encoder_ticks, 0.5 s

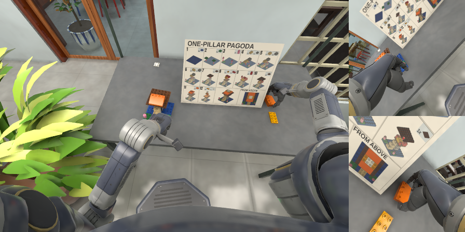R joints 76 56 -67 53 69 -53 -34, 510 -570 25, 0 0 -100, 100 -3 0, 47, tips 15 4 124, 15 87 125, 6 43 74, -10 40 66, -22 39 59. L joints 38 3 -78 121 -4 -86 12, 352 -2 87, 0 0 -100, -88 48 0, 21, tips 15 -22 125, 15 -72 126, 6 -43 74, -10 -40 66, -22 -39 59. Torso joints 538. Base. Camera 100 -10 644, 51 -6 -86, -12 -99 0
2907,2683,1291,2649,2835,1444,1661,47,15,4,124,15,87,125,6,43,74,-10,40,66,-22,39,59,2478,2088,1158,3428,2001,1075,2180,21,15,-22,125,15,-72,126,6,-43,74,-10,-40,66,-22,-39,59,538,0,0,2048

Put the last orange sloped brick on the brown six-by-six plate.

2905,2678,1292,2643,2835,1450,1655,25,16,24,123,17,66,123,6,43,71,-10,40,63,-21,40,56,2478,2088,1158,3428,2001,1075,2180,22,15,-22,125,15,-72,126,6,-43,74,-10,-40,66,-21,-39,60,538,0,0,2048
